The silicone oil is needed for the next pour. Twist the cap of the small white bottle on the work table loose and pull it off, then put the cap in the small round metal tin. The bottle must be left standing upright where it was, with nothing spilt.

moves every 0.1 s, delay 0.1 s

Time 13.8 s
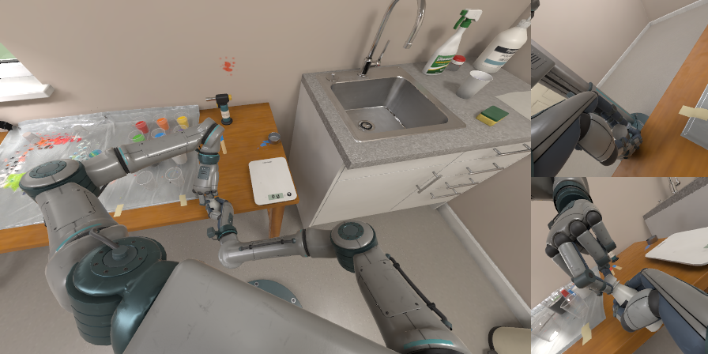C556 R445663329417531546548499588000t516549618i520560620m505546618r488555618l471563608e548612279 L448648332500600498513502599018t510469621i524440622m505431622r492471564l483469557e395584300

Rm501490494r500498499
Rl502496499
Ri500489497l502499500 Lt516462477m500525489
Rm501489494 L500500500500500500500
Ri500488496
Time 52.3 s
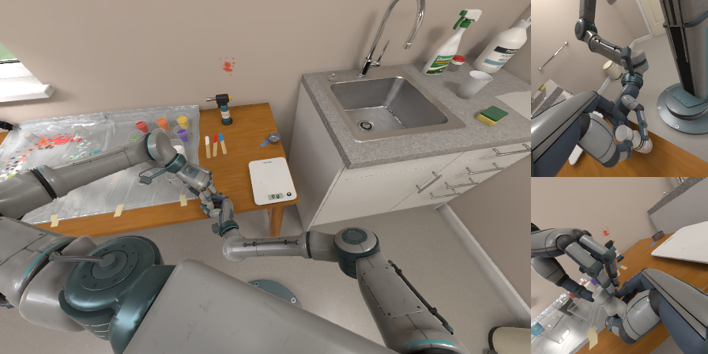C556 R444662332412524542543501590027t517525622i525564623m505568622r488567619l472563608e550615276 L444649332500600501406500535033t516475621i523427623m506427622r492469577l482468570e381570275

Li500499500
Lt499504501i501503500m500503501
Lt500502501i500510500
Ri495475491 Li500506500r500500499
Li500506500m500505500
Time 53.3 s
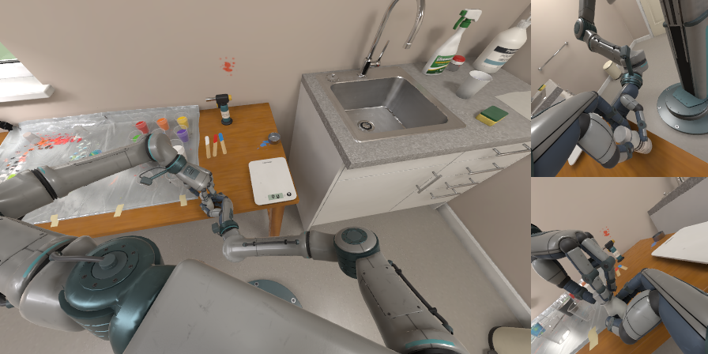C556 R444661332412524542543500590027t517525622i521565623m504568622r488567619l472563608e550615276 L444649332500600501406500535025t515479622i524440622m506437623r492468578l482467570e381570275

Lt501486497i499506499m500505498r500501498l501501499
Lt503472491i498514496m499512494r500501496l501501497
Lt505461481i496521492m499520489l501501496
Lt505460479i496521491m499522488r500501496l502501496
Lt506459479i496523491m498524488r500501496l502500496
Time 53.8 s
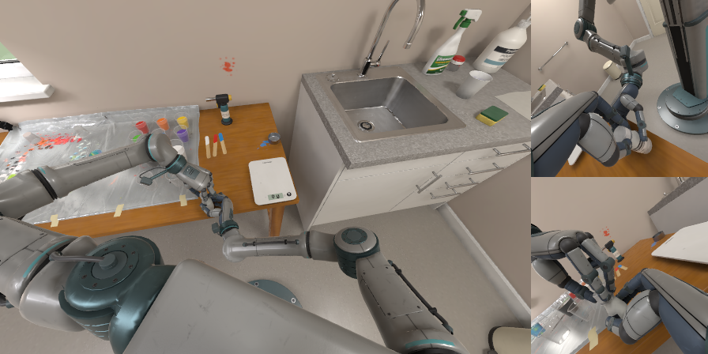C556 R444661332412524542543500590027t517525622i521565623m504568622r488567619l472563608e550615276 L444649332500600501406500535017t515473621i523442622m508438623r492470575l483469566e381570275

Lr500501496l502500496
Lr500501496l501501496
Lt505459478i498520491r500501496l500501496
Rt502542478 Lt503468486i499515494m500517491l501500498
Lt501488497i500505499m500506498r500500501l500499501
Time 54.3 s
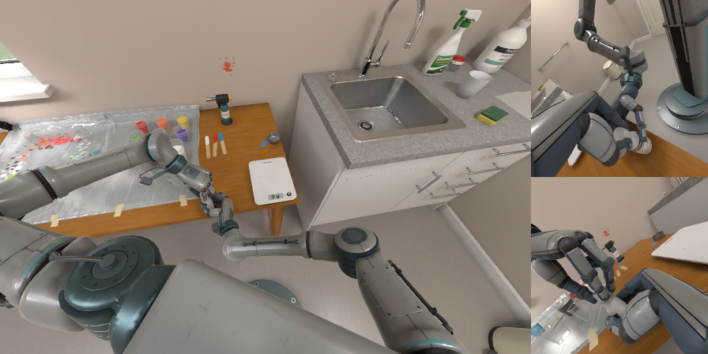C556 R444661332412524542543500590027t517525622i521566623m504568622r488567619l472563608e550615276 L444649332500600501406500535016t516473622i523444621m505438623r492471569l484470560e381570275

L500501502t500501500i499499500m500499500
L500501503t499503500i498498501m500497500r500499502l500500502
L500501503t500505499i499497500m500496499
Lt499509499i500485500m500488499r500499503l500500504
Lt499505500i500483500m501490500l499500505
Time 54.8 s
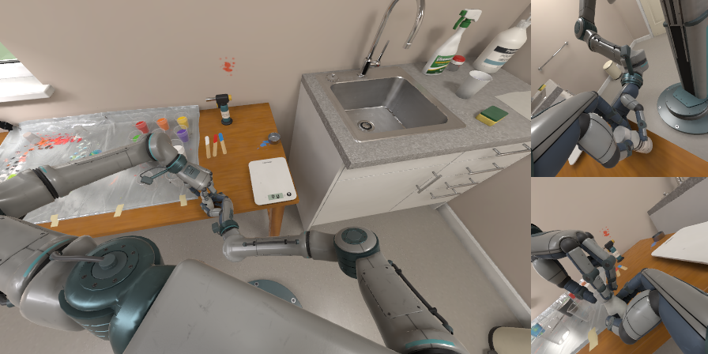C556 R444661332412524542543501590027t517525622i520566623m504568622r488567619l472563608e550615276 L444649333500600501406500535029t516478621i522437623m505432623r492470572l484469563e381571276

Lt499501501i500484499m501494500r499499503
Rt501542478 Li501496500r499499503l499500504
Lt500497500r499499503
Li501504501l500499502
Lt500499500l500499502
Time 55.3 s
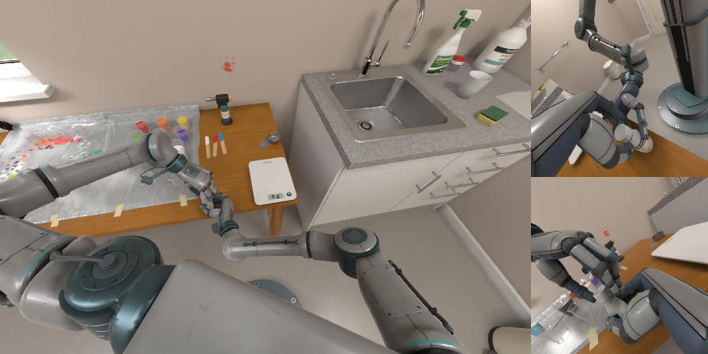C556 R444661332412524542543500590027t516525622i520566623m504568622r488567619l472563608e550615277 L444649333500600501406500535038t515479622i523425623m506426623r491469578l482469568e381571276

Li500501500l500499502
L500500501i500501500l500499502
L500500503t500499500m500501500
L501500505t500495500i500505500m500505500
L501501504i500506500
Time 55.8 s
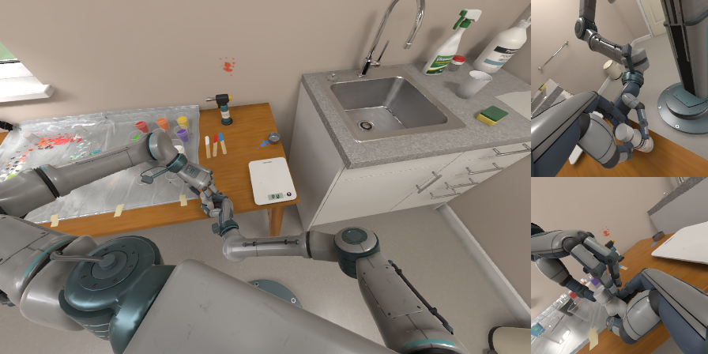C556 R444661332412524542543500590027t516525622i520566623m504568622r488567619l472563608e550615277 L444649334500600501406500535034t515478622i524428623m506427623r491468578l482468570e382571277

Lt500495500i500506500m500505500
Lt500496500i500506500m500505500
Lt500501500i500506500m500505500
R500505500 Lt500501500m500505500
Li500501500m500505500
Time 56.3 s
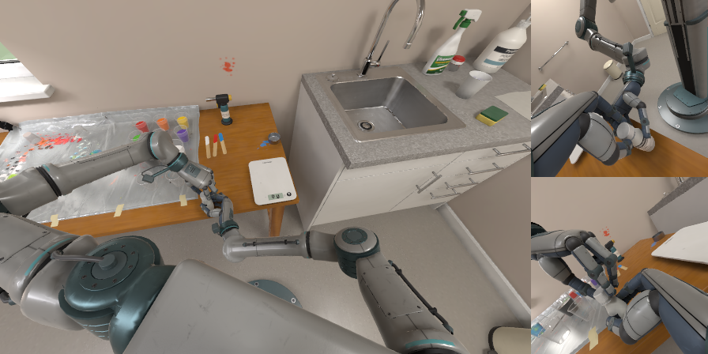C556 R444661332412524542543500590027t516525622i520566623m504568622r488567619l472563608e550615276 L444649334500600501406500535024t515475622i524436623m506436623r491468578l482468570e382571277

Lm500505500
Rt501542478 Lm500505500
Lm500505500
Lm500505500
Lt500494499i500504499m500501499
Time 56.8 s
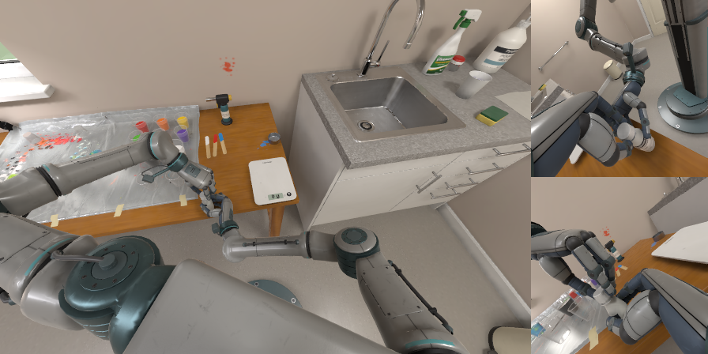C556 R444661332412524542543500590027t516525622i520566623m504568622r488568619l472563608e550615277 L444649334500600501406500535022t515476622i524435623m506442623r491468578l482468570e382571277

Lt501489497i499506499m500502498r501501496l501500498
Lt500491498i499505499m500501498l501501496
Lt501492498i499505499m500503498r500501496l502501496
Lt501491498i499507499m500504499r500501496l501501496
Lm500504499r500501496l501500496
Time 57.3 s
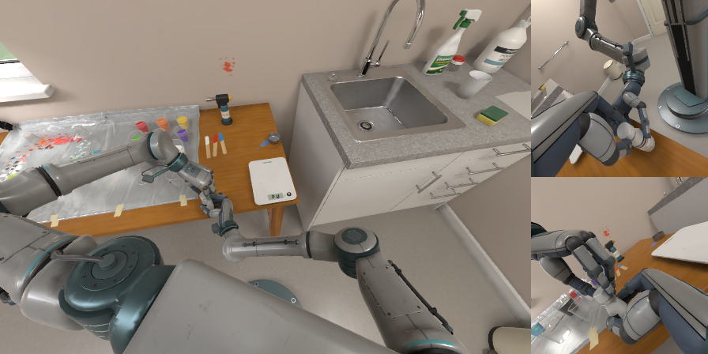C556 R444661332412524542543500590027t515525622i520566623m504568622r488568619l472563608e550615276 L444649334500600501406500534019t515473622i524436623m506442622r492470574l483469565e382571277

Lr500501496l501500496
Lt501490497r500501496l501500496
Lt502487496i499507498m500505497r500501496l501500497
Lt503477492i498512497m499509495r500501496l500500498
Lt504470487i497517495m499514493r500501496
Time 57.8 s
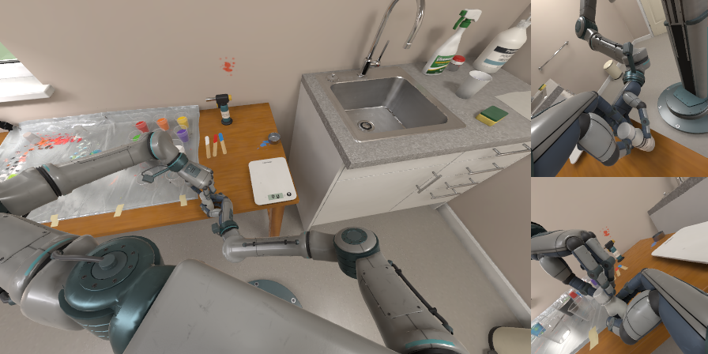C556 R444661332412524542543500590027t515525622i520565623m504568622r488568619l472563608e550615276 L444649334500600501406500534017t515473622i524437623m506443622r492471569l484469559e382571277

Lt504470487i497518495m499513494r500500496l500500499
Lt504470487i497520494r500500496l500500499
Ll501500499
Lr500500497
hold
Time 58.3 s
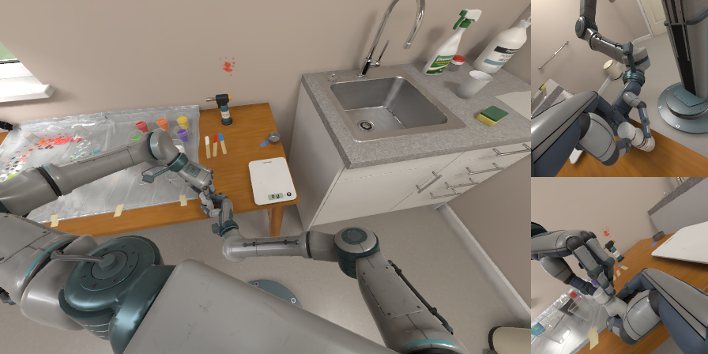C556 R444661332412524542543500590027t515525622i520565623m504568622r488568619l472563608e550615276 L444649334500600501406500534015t515471622i524437623m506445622r492472565l483469557e382571277

hold
L500500501500496500500
L500500501500492500500
L499500501500487500500
L499500501499482500500
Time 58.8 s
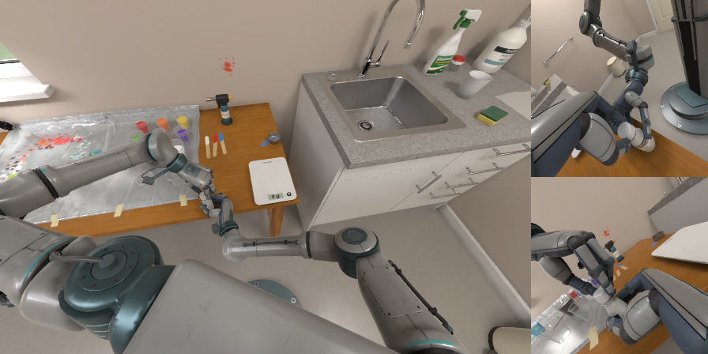C556 R444661332412524542543501590027t515525622i520565623m504568622r488568619l472563608e550615276 L444649334500600501403500523015t513471621i524437623m506444622r492472565l483469557e381570274

L499500501500480500500t507470487
L500499501500481500500t509468485i496519494m499513493
Rt501542478r501494499 L500499501500481499500t512465482i496521493m499516491
L500500501500480499500t513461479i496522492m498518490e498493484
L499499500500480500500t515460477i495523491m499517490
